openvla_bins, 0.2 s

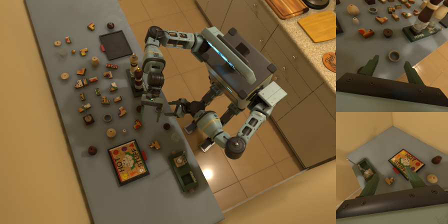R -96 34 1364, -16 96 23, -99 -14 -6, 73. L 3 -20 1604, -79 4 61, 31 -84 45, 70. Base. Camera 1514, 10 -43 -90

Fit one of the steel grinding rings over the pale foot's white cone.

128 128 128 128 128 128 170 119 117 135 129 132 135 163 128 128 128
